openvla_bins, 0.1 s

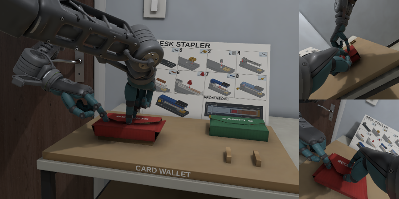R -45 42 767, -19 92 34, 21 -30 93, 17, tips 15 24 125, 15 69 126, 6 44 75, -10 41 66. L -167 65 798, 31 94 11, -93 28 25, 0, tips 32 -78 95, 28 -109 122, 5 -40 63, -10 -38 59. Base. Camera 276, 4 -98 -21

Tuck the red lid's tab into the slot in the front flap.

128 128 128 127 128 128 43 128 128 128 128 128 128 128 128 128 128 128 128 128 128 128 128 128 128 0 128 128 128 128 128 128 128 128 128 128 128 128 128 128 128
